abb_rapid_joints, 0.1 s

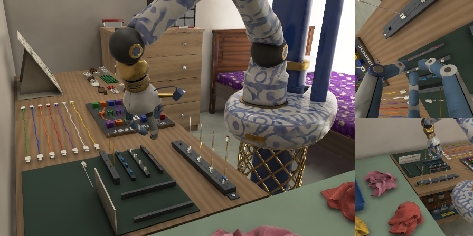R joints 4 42 -18 87 0 73 -16, 467 -167 105, -39 -8 -92, 92 -8 -38, 17, tips 0 -17 147, 15 8 147, -15 8 147. Torso joints 480. Camera 1073 298 430, -79 -50 -36, -54 84 1
MoveAbsJ [4.1,42.4,-18.1,86.9,0.3,72.6,-16.4], vmax, fine, tool0;
g_MoveTo 17.5;
Set_thumb [0.0,-16.7,146.7];
Set_index [14.7,8.2,146.8];
Set_middle [-14.6,8.1,146.6];
Set_torso [479.7];

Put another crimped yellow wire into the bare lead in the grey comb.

MoveAbsJ [6.4,39.4,-15.0,88.5,-1.8,68.0,-28.3], vmax, fine, tool0;
Set_thumb [0.0,-16.2,146.8];
Set_index [14.2,8.6,147.1];
Set_middle [-14.7,8.1,146.6];
